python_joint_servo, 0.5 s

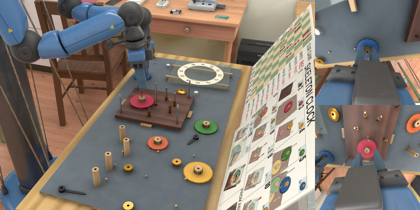R joints -25 10 101 -2 -104 8, 469 -47 115, 13 3 -99, 29 -96 1, 37. L joints -9 -5 103 1 -98 -11, 391 152 27, -1 0 -100, -34 -94 1, 19. Torso joints 801. Base. Camera 822 -965 685, -26 79 -56, 95 31 0
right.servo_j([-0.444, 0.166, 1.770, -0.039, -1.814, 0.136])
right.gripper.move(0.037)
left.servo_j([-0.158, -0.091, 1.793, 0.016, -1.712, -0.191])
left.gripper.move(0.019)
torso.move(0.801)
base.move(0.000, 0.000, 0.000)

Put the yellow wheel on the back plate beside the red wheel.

right.servo_j([-0.240, 0.251, 1.706, -0.044, -1.747, 0.020])
left.servo_j([-0.158, -0.092, 1.794, 0.016, -1.712, -0.191])
left.gripper.move(0.000)
